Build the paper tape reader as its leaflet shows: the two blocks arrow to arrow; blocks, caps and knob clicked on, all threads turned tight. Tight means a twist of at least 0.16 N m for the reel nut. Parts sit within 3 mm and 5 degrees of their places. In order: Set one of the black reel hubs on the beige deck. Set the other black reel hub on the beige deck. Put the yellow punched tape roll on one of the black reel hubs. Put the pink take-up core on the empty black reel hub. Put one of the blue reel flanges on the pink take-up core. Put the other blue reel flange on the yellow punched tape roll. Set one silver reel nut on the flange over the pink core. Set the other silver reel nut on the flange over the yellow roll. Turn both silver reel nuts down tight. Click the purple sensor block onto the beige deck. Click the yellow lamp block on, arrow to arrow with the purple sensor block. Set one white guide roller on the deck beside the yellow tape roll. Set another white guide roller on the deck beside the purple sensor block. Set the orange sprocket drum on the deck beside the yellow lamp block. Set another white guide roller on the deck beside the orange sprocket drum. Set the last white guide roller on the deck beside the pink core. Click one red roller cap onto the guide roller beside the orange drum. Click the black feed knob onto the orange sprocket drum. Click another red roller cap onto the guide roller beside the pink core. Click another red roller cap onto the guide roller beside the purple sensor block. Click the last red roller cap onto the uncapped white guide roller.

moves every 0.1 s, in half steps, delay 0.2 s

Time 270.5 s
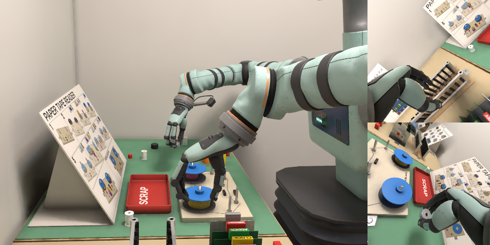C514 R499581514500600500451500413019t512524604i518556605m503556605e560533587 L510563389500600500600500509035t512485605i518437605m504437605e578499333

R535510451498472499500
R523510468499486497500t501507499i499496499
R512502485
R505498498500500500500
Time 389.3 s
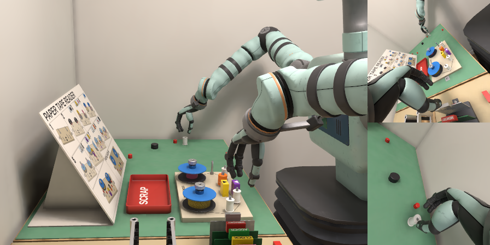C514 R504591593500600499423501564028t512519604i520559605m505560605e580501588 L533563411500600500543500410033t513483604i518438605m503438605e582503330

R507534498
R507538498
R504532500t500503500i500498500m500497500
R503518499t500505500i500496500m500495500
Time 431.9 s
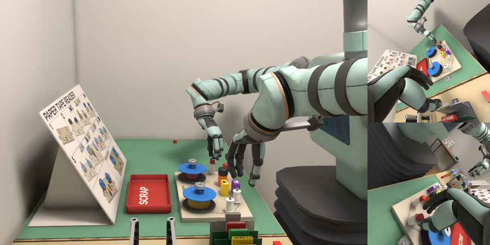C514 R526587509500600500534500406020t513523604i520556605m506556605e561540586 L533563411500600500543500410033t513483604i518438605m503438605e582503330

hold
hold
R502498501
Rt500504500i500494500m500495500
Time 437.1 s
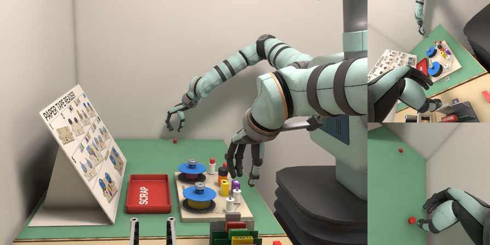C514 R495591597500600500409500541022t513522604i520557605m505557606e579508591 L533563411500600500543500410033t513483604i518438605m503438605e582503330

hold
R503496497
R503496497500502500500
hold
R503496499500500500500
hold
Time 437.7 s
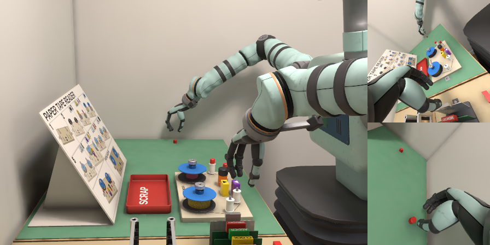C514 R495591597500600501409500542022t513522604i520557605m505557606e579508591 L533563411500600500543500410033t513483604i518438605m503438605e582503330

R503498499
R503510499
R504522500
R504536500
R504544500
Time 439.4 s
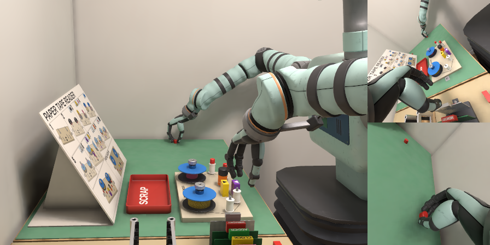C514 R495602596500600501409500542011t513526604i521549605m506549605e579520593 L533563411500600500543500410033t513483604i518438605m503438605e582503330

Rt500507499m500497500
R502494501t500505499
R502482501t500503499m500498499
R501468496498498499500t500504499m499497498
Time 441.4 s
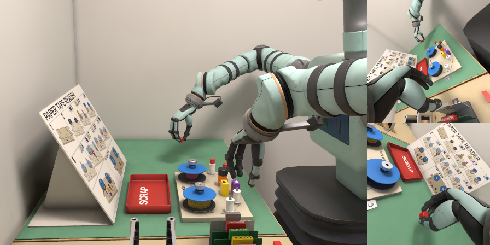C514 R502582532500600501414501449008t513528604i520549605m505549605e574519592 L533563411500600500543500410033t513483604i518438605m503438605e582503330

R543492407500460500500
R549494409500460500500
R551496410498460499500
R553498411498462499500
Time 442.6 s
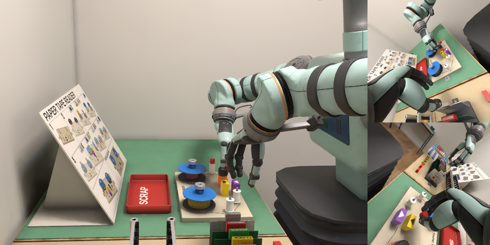C514 R533581470500600501492501400008t513528604i520549605m505549605e537551565 L533563410500600500543500410033t513483604i518438605m503438605e582503330

R512516485
hold
hold
hold
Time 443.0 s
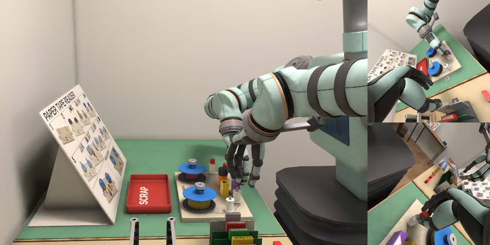C514 R538586461500600500510500400009t513527604i520549605m505548605e533558555 L533563410500600500543500410033t513483604i518438605m503438605e582503330

hold
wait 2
R500498504
hold
hold
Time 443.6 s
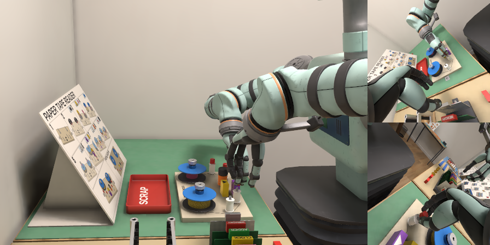C514 R538586461500600500509500400009t513527604i520549605m505548605e534558555 L533563410500600500543500410033t513483604i518438605m503438605e582503330

R502496501
hold
R502500501
R501508498
R501512498498500499500
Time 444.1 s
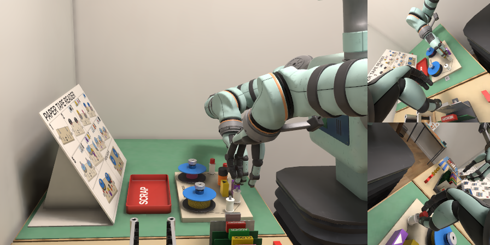C514 R538586461500600500509500400009t513527604i520549605m505548605e534557555 L533563410500600500543500410033t513483604i518438605m503438605e582503330

R502510501
R502506501
R502502501
hold
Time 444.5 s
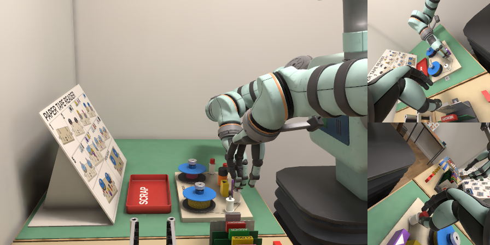C514 R538589461501600499509499400009t513527604i520549605m505548605e535560555 L533563410500600500543500410033t513483604i518438605m503438605e582503330

hold
R502500501t500508498i499497499
Rt500507498
R502500501t500502500i500499500m500499500
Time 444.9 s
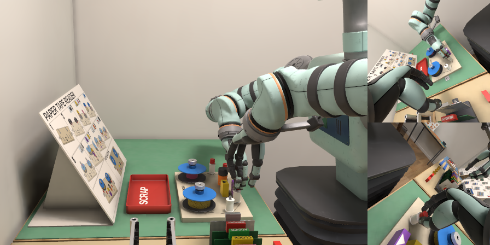C514 R538589461501600499509499400009t513527604i520549605m505548605e535560555 L533563410500600500543500410033t513483604i518438605m503438605e582503330

Rt500499500i500501500m500501500
Rt500498500i500502500
Rt500498500i500502500m500502500
Rt500498500i500503500m500503500
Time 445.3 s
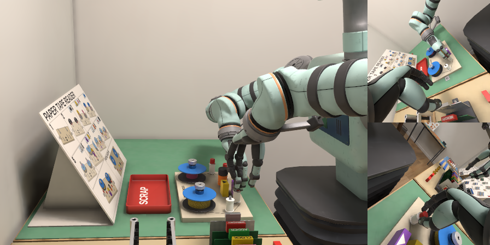C514 R538590461501600499509499400010t513526605i520550605m505549605e535560555 L533563410500600500543500410033t513483604i518438605m503438605e582503330

Rt500497500i500504500m500504500
Rm500505500
Ri500503500
hold
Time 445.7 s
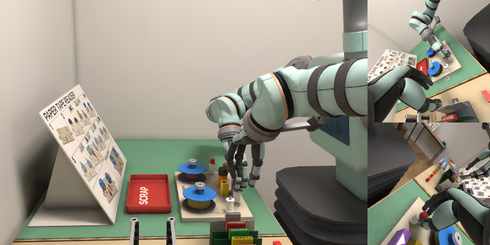C514 R538590461501600499509499400016t512524604i520553605m505552605e535560555 L533563410500600500543500410033t513483604i518438605m503438605e582503330

R501496503
R501484503i500501500m500501500
R503474499501500503500
R503480482
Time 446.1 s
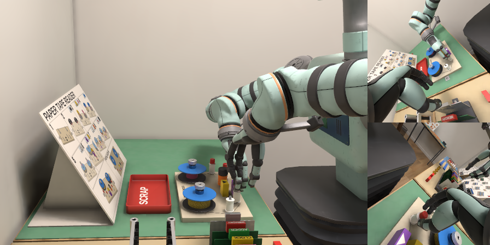C514 R538589461501600499509499400020t512523604i520555605m505555605e535560556 L533563410500600500543500410033t513483604i518438605m503438605e582503330

R501490468
R502494477
R501498492
R502502501
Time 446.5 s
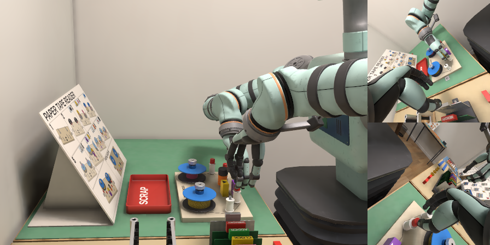C514 R538586457500600500509500400021t512523604i520556605m505556605e532558551 L533563410500600500543500410033t513483604i518438605m503438605e582503330

R503504503
R503506503
R502510501
R500514500
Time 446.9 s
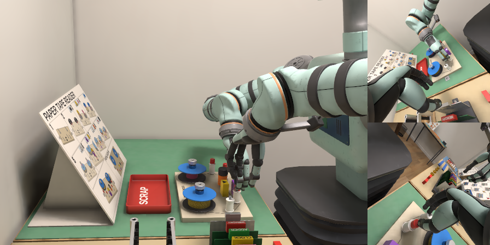C514 R538587456500600500509500400020t512523604i520556605m505556605e531558550 L533563410500600500543500410033t513483604i518438605m503438605e582503330

R500516500
Rt501500501
hold
hold
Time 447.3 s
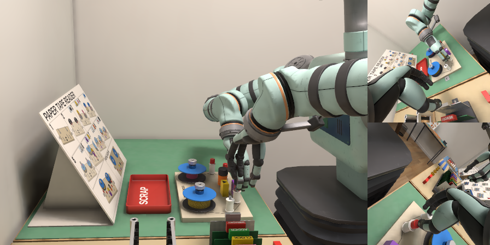C514 R538587456499600500509501400021t512522604i520556605m505556605e531559550 L533563410500600500543500410033t513483604i518438605m503438605e582503330

R501504503t501500501
R502494505
R503490514
R504490523
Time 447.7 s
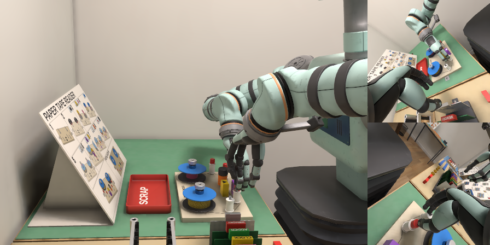C514 R538587456500600501509501400020t513523605i520556605m505556605e531558550 L533563410500600500543500410033t513483604i518438605m503438605e582503330

R504496523e516502521
R504502518t500500499e515508516
R503514510
R500522504
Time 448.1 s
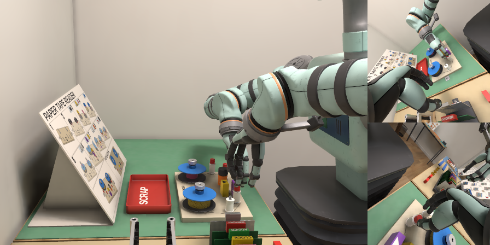C514 R538586460500600500509500400021t513522605i520556605m505556605e533558554 L533563410500600500543500410033t513483604i518438605m503438605e582503330

R499516502
R502506501
hold
hold
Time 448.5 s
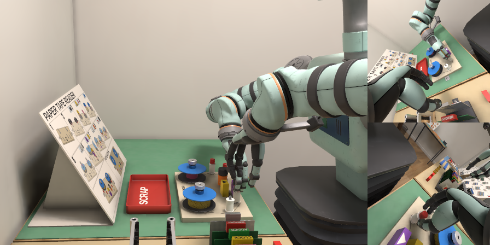C514 R538590461500600500509500400021t513522604i520556605m505556605e535560556 L533563410500600500543500410033t513483604i518438605m503438605e582503330

Rt500502500i500499500m500498500
Rt500504500i500497500m500496500
hold
Rt500504500i500496500m500496500
Rt500503500i500496500m500496500
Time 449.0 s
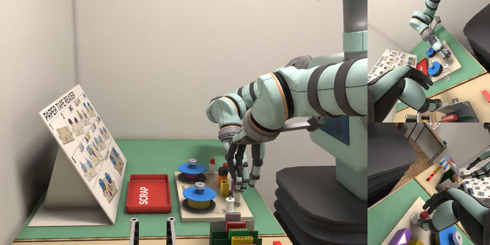C514 R538590461500600500509500400018t513524604i520555605m505555605e536560555 L533563410500600500543500410033t513483604i518438605m503438605e582503330

Rt500503500m500496500
Rt500499500i500496500m500496500
Ri500496500m500501500
Ri500496500
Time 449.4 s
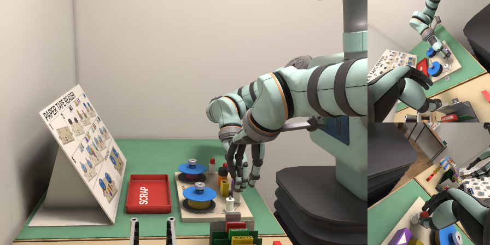C514 R538590461500600500509500400011t513527604i520551605m505550605e536560555 L533563410500600500543500410033t513483604i518438605m503438605e582503330

Rt500504499i499500499m500498499
Rt500509498i499498499m500495499
Rt500506499i499500499m500497499
Ri499498499
R502494501t500505499m500497499
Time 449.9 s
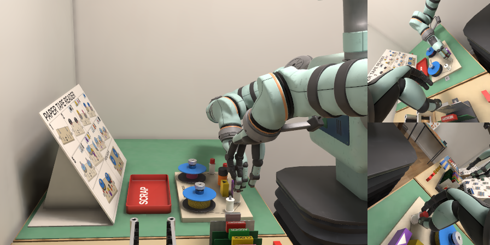C514 R538590461500600500509500400009t513527604i520549605m505549605e536560555 L533563410500600500543500410033t513483604i518438605m503438605e582503330

R502492501t500506498i499497499
hold
R502494501t500507498i500496499m500496498
Rt500508498m500495498
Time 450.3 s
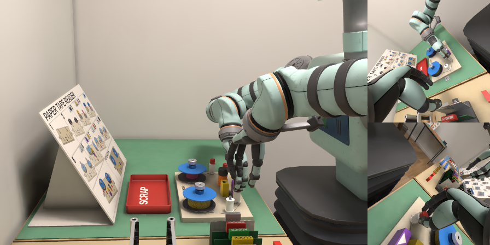C514 R538590461500600500509500400009t513528604i520549605m505549606e535560555 L533563410500600500543500410033t513483604i518438605m503438605e582503330

Rt500509497m500494497
Rt500507498i499497499m500496498 L502494501
R502496501t500502499i499499499m500499499 L502478501
Rt500499500i500501500m500501500 L502458501
R502496501t500499500i500502500m500502500 L502434501
R502494501t500498500i500502500m500502500 L501418503
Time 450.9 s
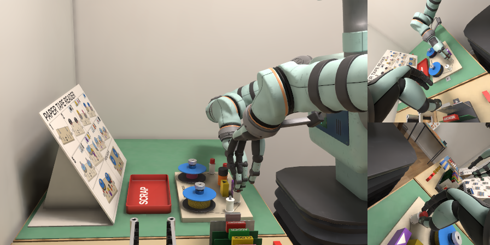C514 R538590461500600500509500400009t513527604i520549605m506549605e535560555 L533560410500600500543500410033t513483604i518438605m503438605e583502330

R502478501t500498500i500503500m500503500 L503428503
R502456501t500495500i500505500m500506500 L504448501
R502430501t500496500i500505500 L502472501
R502410501
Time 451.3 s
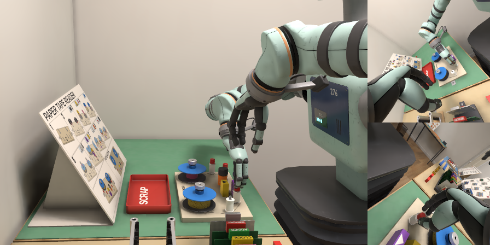C514 R538587461500600500509500400014t513525604i520552605m506552605e534559555 L533545410500600500543500410033t513483604i518438605m503438605e586499331

R502402501t500499500e467428490
R502404501e474430490 L502498501
R501424503e483442494
R501446503e491460496
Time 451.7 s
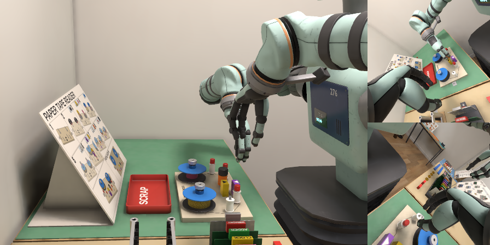C514 R538567461499600500509500400022t513522604i520556605m506557605e527545554 L533543410500600500543500410033t513483604i518438605m503438605e586498331

R502472501i500501501
R502490501
hold
hold
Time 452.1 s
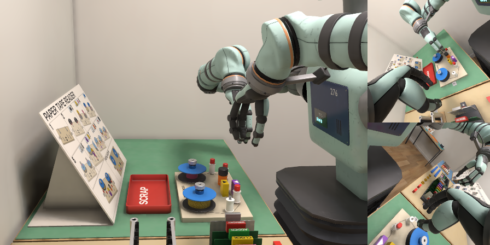C514 R538558461500600500509500400023t513521604i520557605m506557605e525535553 L533543410500600500543500410033t513483604i518438605m503438605e586498331

hold
hold
hold
L501496503
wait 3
R502504501e499494504 L502504501
R500518500e493486508 L501518503499500497500e486530497
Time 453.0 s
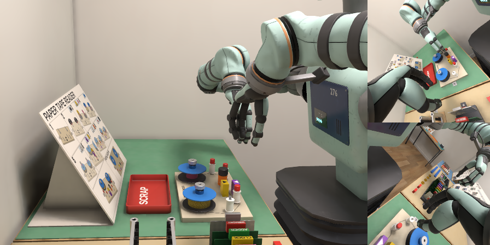C514 R538558461500600500509500400023t513521604i520557606m506557605e525535553 L533543410500600500543500410033t513483604i518438605m503438605e586498331

R497536501501500498500e486492510 L499536502e479560494
R497546501e483506506 L497546501e482574491
R499548502e482516504 L498548499e486572491
R504540501e482516502 L504542501e488566493
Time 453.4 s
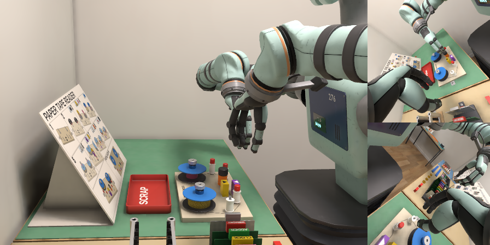C514 R538563461500600500509500400023t513521604i520557606m506557605e523533555 L533548411501600500543499410033t513483604i518438605m503438605e583504330

R506528502e481512499 L507528503e489560494
R507512503501500503500e488498498 L508510501e491542495
R506498502e498490499 L506498502e494520498
Re502494501 L506494502501500503500e496506499
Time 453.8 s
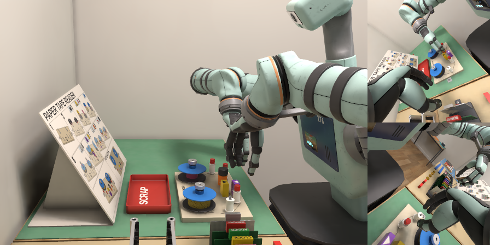C514 R538573461501600500509500400023t513521604i520557606m506557605e519536555 L532558410501600500543499410033t513483604i518438605m503438605e581519329

Le496504500
hold
R500500500
R493500508498502499500 L491500496
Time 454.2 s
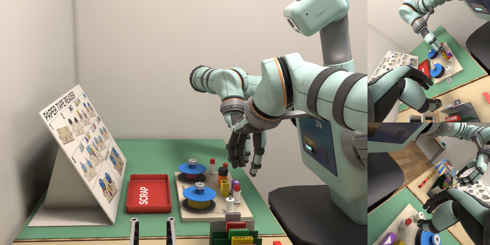C514 R538573461499600501509501400023t513521604i520557606m506557605e519535555 L533558411500600500543500410033t513483604i518438605m503438605e581521328

R478498524499508502500 L477500487
R460498545499516502500 L457502477
R440498563500522500500 L436506465
R429498574500526500500 L422508458498500499500
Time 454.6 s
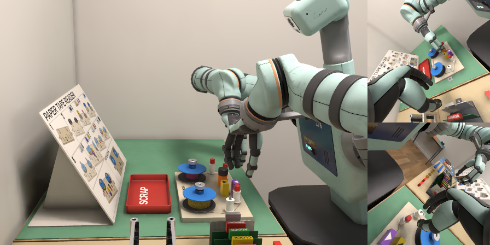C514 R536573463499600500507500400023t513521604i520557606m506557605e521535558 L530558409500600500543500410033t513483604i518438605m503438605e580522328

R427498575500528500500 L416508456
R425498574500528500500 L418508456
R425498574502526501500 L419508454
R429498576502526501500 L419508454
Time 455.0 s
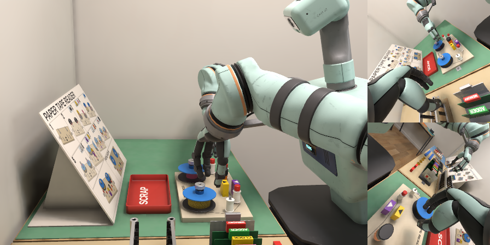C514 R521573479500600500488500401023t513521604i520557606m506557605e535533574 L514560401501600500543500410033t513483604i518438605m503438605e573528329

R429498576501528503500 L419506454
R430498578499528502500 L429506461
R433498582500528500500 L449504472
R439498584502528501500 L470500484
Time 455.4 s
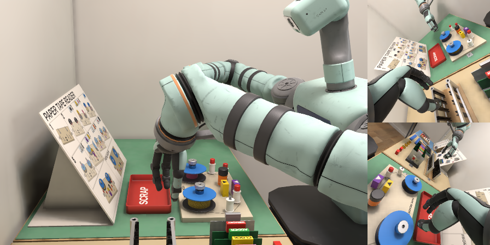C514 R504573496499600500467500406023t513521604i520557606m506557605e547530582 L495562391501600500543500410033t513483604i518438605m503438605e563534331

R444496586502528501500 L489498494
R447496589502528501500
R450498592502530501500 L502496501
R456498595499528502500
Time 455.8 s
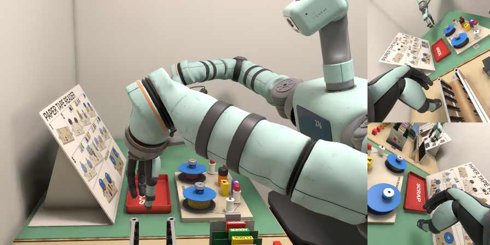C514 R490573515500600500448500415023t513521604i520557606m506557605e554528585 L487563387501600500543500410033t513483604i518438605m503438605e558536334

R461498597499528502500
R463500597502528501500
R461500597502528501500
R455504592502530501500
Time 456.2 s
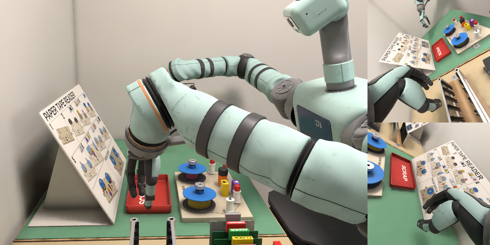C514 R480573536499600499430499428023t513521604i520557606m506557605e560525587 L487563387500600500543500410033t513483604i518438605m503438605e558536334

R444512586502534501500
R433520571500534500500e457526488
R421528556500534500500e441536482 Le497496501
R411532537502536501500
